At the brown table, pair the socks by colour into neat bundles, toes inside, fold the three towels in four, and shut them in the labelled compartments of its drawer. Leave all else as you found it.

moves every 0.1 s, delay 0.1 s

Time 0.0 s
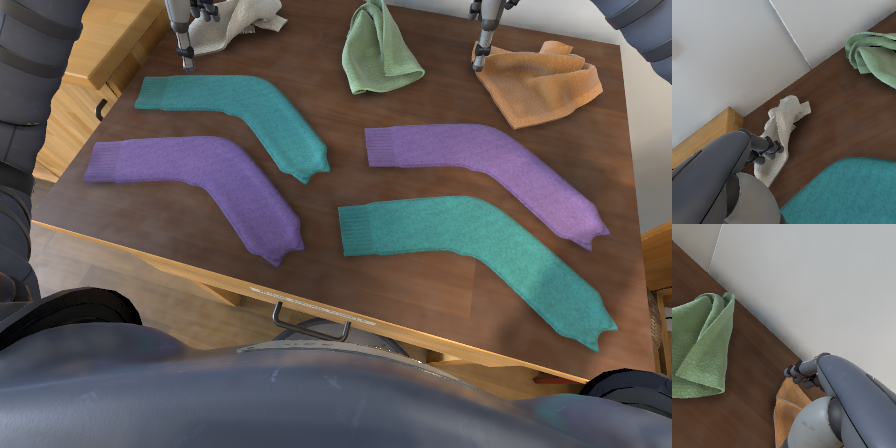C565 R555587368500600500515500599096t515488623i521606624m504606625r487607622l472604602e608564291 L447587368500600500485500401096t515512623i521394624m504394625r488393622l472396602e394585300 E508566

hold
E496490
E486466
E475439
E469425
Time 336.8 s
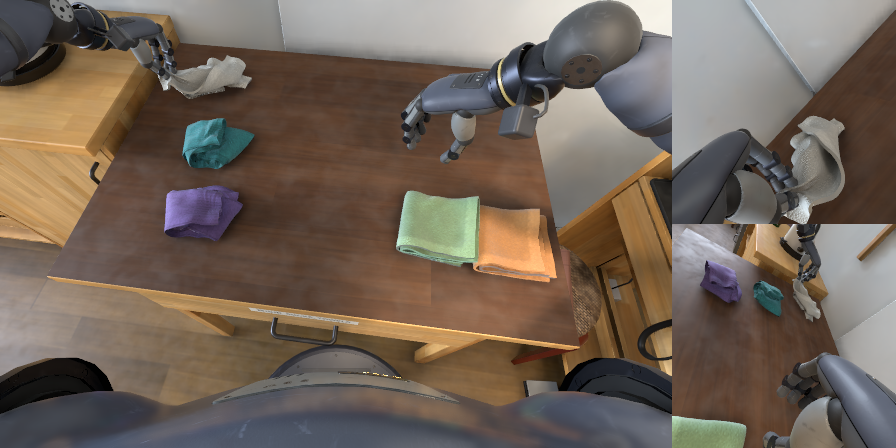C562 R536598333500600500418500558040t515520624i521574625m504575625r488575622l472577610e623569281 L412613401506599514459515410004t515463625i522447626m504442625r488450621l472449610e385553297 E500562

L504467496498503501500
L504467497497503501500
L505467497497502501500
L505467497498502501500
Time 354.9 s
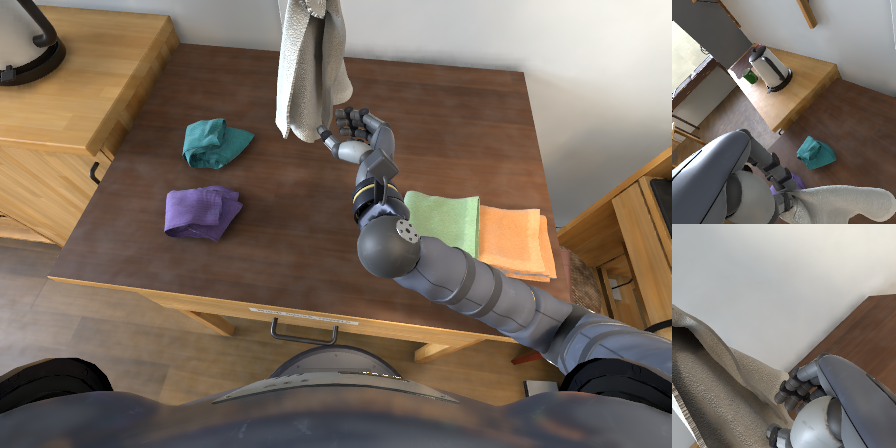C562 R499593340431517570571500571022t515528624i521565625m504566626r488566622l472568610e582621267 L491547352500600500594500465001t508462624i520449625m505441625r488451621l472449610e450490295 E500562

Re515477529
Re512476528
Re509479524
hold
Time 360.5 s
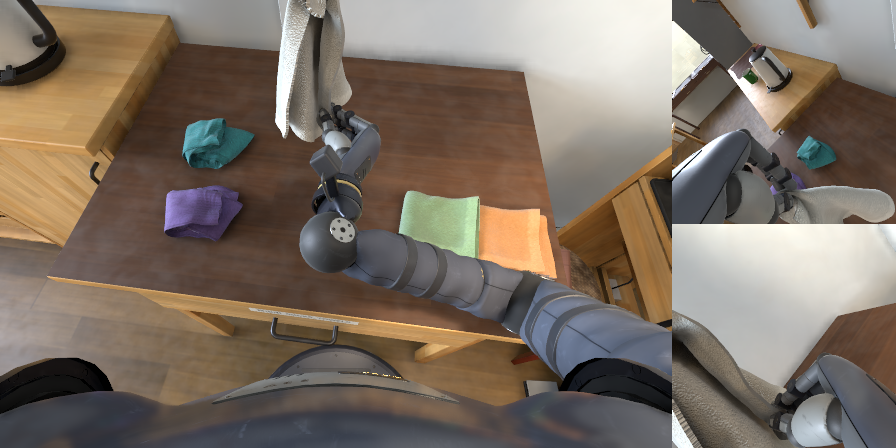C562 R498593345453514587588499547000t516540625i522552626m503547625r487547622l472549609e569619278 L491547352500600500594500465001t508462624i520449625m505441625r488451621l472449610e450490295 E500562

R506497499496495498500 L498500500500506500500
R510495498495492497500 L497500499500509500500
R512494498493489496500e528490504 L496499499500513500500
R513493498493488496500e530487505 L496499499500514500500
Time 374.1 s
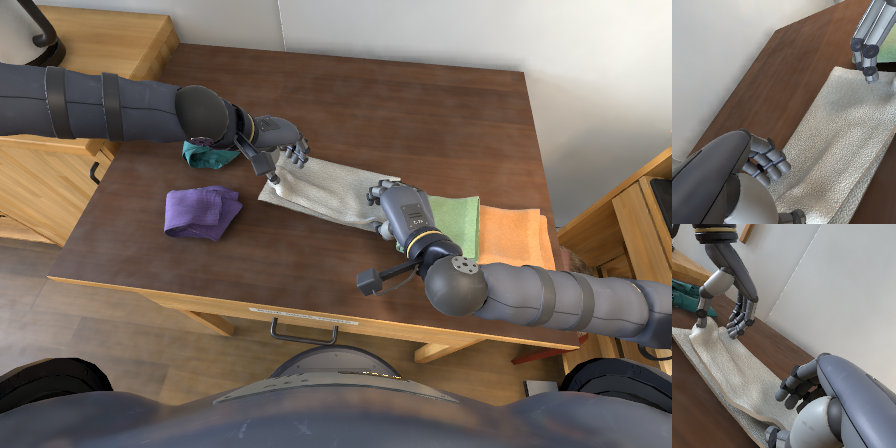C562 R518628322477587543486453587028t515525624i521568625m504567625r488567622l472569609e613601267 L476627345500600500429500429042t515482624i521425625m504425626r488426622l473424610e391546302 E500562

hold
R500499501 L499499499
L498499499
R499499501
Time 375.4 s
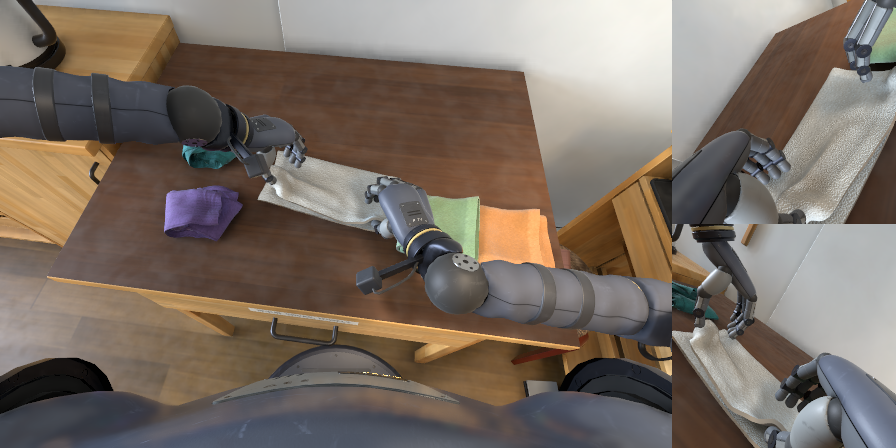C562 R517627321477588542484454587033t515523624i521571625m504571625r487572622l472573609e612601267 L475626344501600502428502431047t515484624i521422625m504422625r488421622l472420609e389545300 E500562

R497498488499492499500 L494492496505509494500l500497500
R497496493499491498500 L493493497505510493500e489491488
R497494498499491498500 L493495499504510493500e494488492
R499493500499491498500 L494496501503509494500e497488495
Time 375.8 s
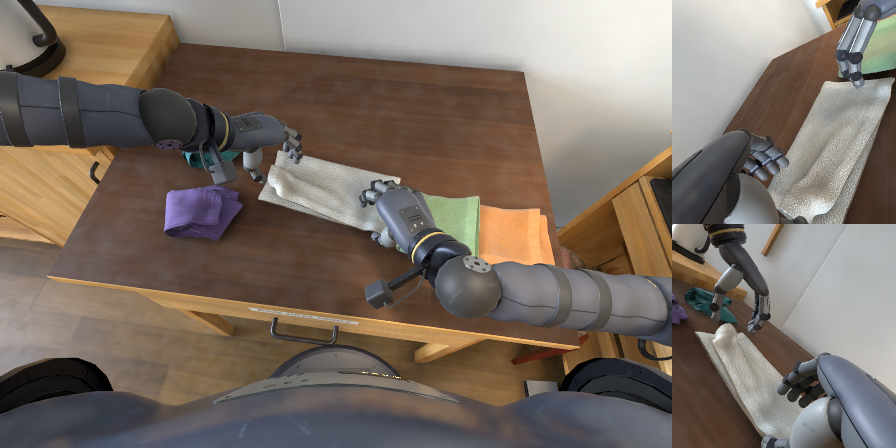C562 R515626317474589538472455585046t515516624i521577625m504577625r487577622l472580609e615598267 L473622343511599508419513442056t515489624i521418625m504418625r488418622l472416609e384543295 E500562

R499492500499491499500 L496497501503509494500e500484498
R499492500498492499500 L496498503503508495500e502490500
R499492500499493499500 L496498504503506496500e492511493
R499492500499493499500 L497499502503506496500e484530486
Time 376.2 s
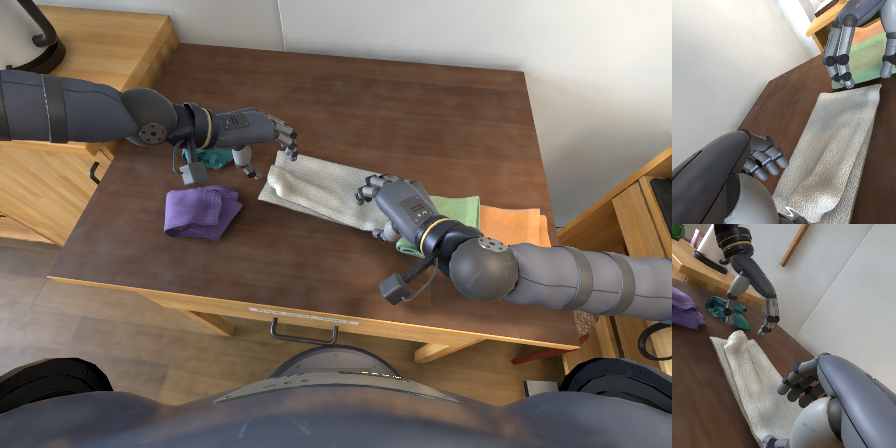C562 R514622317471590533461458582046t515516624i521577625m504577625r487578622l472580609e618591270 L471621344520597511414523453056t515489624i521418625m504418625r488418622l472415609e383538294 E500562

R499492500499493498500 L495499501502507495500
R498491501499491498500 L494499502503509494500
R499490501498490498500 L495499502504510493500
R500491503498490497500 L496500503503511493500
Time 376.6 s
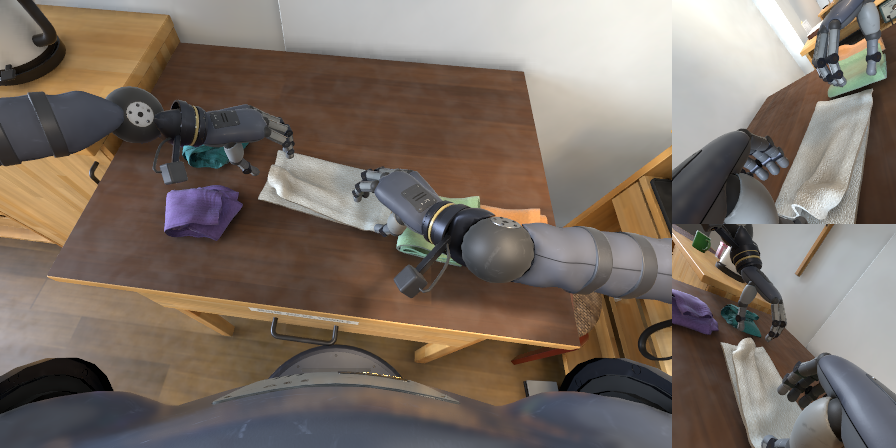C562 R514619317470591528449460576046t515516624i521577625m504577625r487578622l472580609e621585272 L469620345529595512412532465056t515489624i521418625m504418625r488418622l472415609e377553287 E500562

R499492505498490497500 L496501503503511492500
R499493508497491496500 L496502503503510492500
R499493510497491496500 L496503504502510492500
R499492511497491496500e499477515 L497504504501511492500
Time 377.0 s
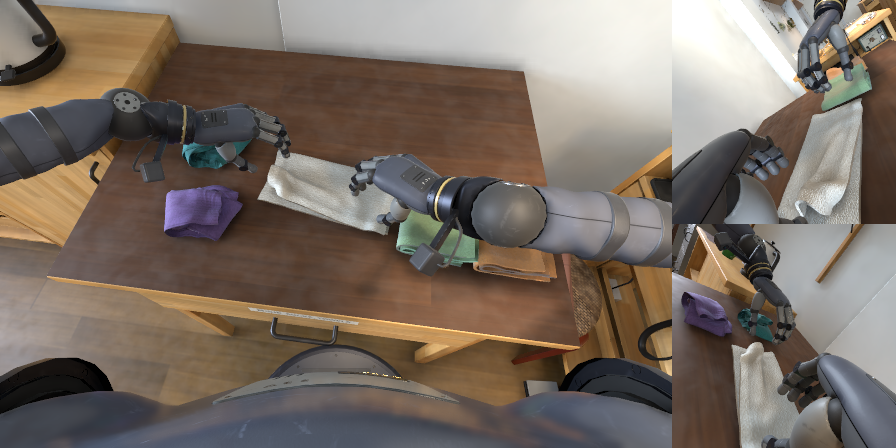C562 R514615320472594520436466569046t515516624i521577625m504577625r487578622l472580609e622577276 L468621346542590509412543480056t515489624i521418625m504418625r488418622l472415609e376566283 E500562

R500492513497491495500 L497504503501511492500
R499493515497490494500 L497504503501510492500e510520503
R498494515497490494500 L498505503501509493500e512522504
R497494514497490493500 L499506502501508495500e512518506
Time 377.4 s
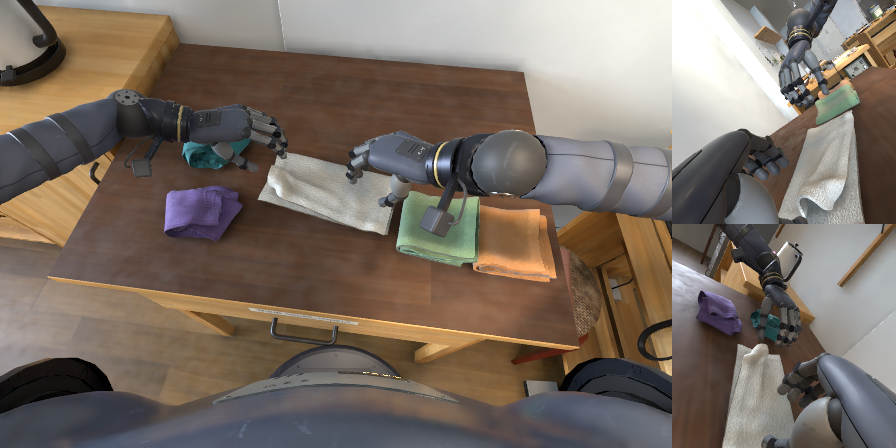C562 R513613325477597512424475560046t515516624i521577625m504577625r487578622l472580609e621568284 L467623348554584503416554495056t515489624i521418625m504418625r488418622l472415609e379575284 E500562

R497495513498489493500 L500505501500507496500e511514506
R495495512498489493500 L501505501500506496500e510512505
R494496511498490493500 L502505501500505497500e510511505
R493497509498491493500 L502505501500504498500e508509503
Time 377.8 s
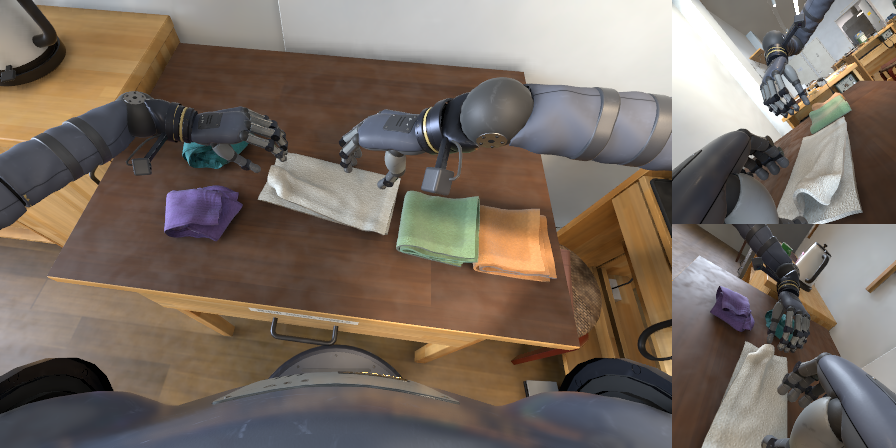C562 R512610331487599505413486548046t515516624i521577625m504577625r487578622l472580609e616559292 L467625348560580497420560504056t515489624i521418625m504418625r488418622l472415609e384581286 E500562

R493497508498492494500 L502504500500503499500e507508502
R495498505499494496500 L502503500e505507501
R497499503500497497500 L501502500e503505500
R499500501500499498500 L501501500500500500500
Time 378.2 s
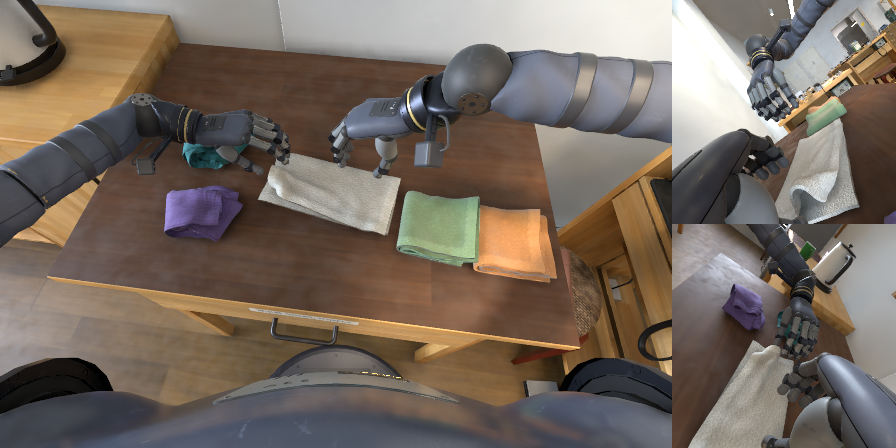C562 R510609334494600502408494538046t515516624i521577625m504577625r487578622l472580609e611555298 L468626348561579495421561507056t515489624i521418625m504418625r488418622l472415609e388585287 E500562

R499500500
L500500500
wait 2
L502499498
L504499497500501500500
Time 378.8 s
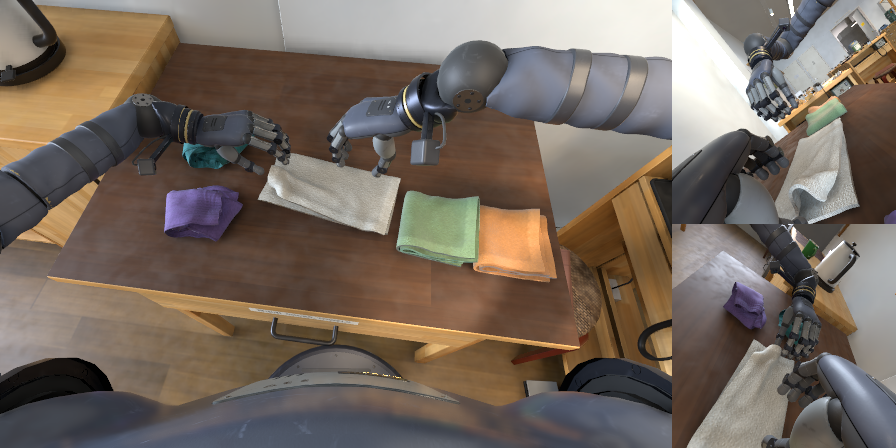C562 R509610334495600502408495538046t515516624i521577625m504577625r487578622l472580609e609555299 L468627348561579495421561507056t515489624i521418625m504418625r488418622l472415609e388586287 E500562

L506500496
L508500496
L508500496
L508499496
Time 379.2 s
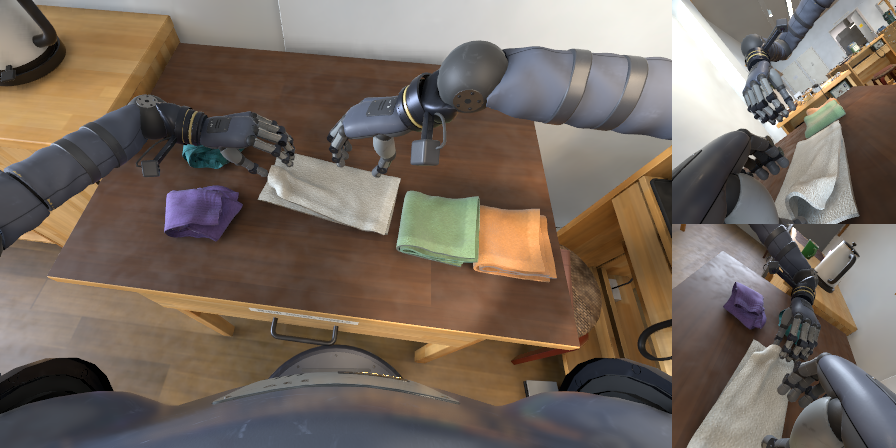C562 R509610334495600502408495538046t515516624i521577625m504577625r487578622l472580609e610555299 L471626347561579494421561507056t515489624i521418625m504418625r488418622l472415609e388586287 E500562

L509499497
L509500497
L506500495
L503499493
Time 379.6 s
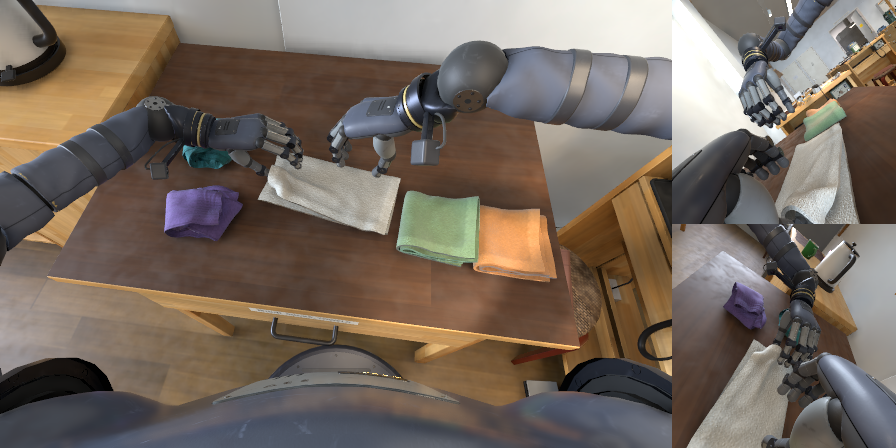C562 R509610334495600502408495538046t515516624i521577625m504577625r487578622l472580609e610555299 L474626345561579494421561507056t515489624i521418625m504418625r488418622l472415609e389587287 E500562

L500497492500500499500
L499497491
L498497491
L498497492
